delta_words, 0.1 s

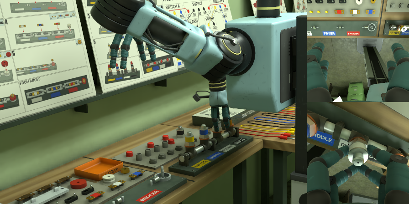R 217 513 1747, 8 100 -2, 21 0 98, 23, tips 18 -19 130, 19 20 131, -19 6 126, -19 -4 125. L -66 208 1403, 0 100 0, 60 0 80, 112, tips 19 66 131, 19 -66 131, -19 -66 131, -19 66 131. Base. Camera 597, -1 23 97, 100 5 0

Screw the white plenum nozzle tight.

R left 4 up 1 near 6 cw 23 close 14t500525489i500462479m500480488r500519488 L right 0 B500500500
